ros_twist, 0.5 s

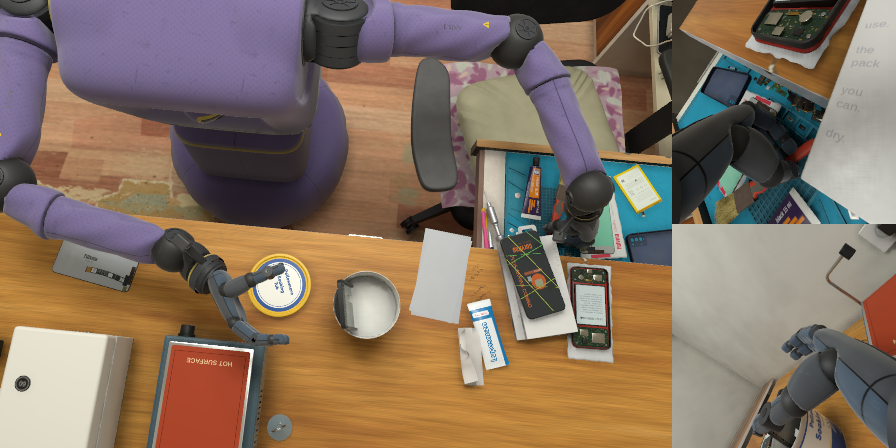R 608 210 283, -13 97 20, 99 14 0, 83, tips 17 -11 104, 26 92 107, 7 92 107. L 388 728 20, -10 -34 -94, -26 -90 35, 5, tips 14 -19 106, 26 -40 100, 7 -40 100. Camera 686 295 1111, -24 -1 -97, -10 100 1

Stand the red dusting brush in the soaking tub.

right_twist: {linear: {x: 0.000, y: 0.000, z: 0.000}, angular: {x: 0.00, y: 0.00, z: 0.00}}
right_gripper: {position: 0.083}
right_thumb: {thumb_x: 0.000, thumb_y: 0.000, thumb_z: 0.000}
right_index: {index_x: 0.000, index_y: 0.000, index_z: 0.000}
right_middle: {middle_x: 0.000, middle_y: 0.000, middle_z: 0.000}
left_twist: {linear: {x: -0.053, y: -0.004, z: 0.088}, angular: {x: 0.00, y: -0.02, z: 0.00}}
left_gripper: {position: 0.000}
left_thumb: {thumb_x: 0.000, thumb_y: 0.000, thumb_z: 0.000}
left_index: {index_x: 0.000, index_y: 0.000, index_z: 0.000}
left_middle: {middle_x: 0.000, middle_y: 0.000, middle_z: 0.000}
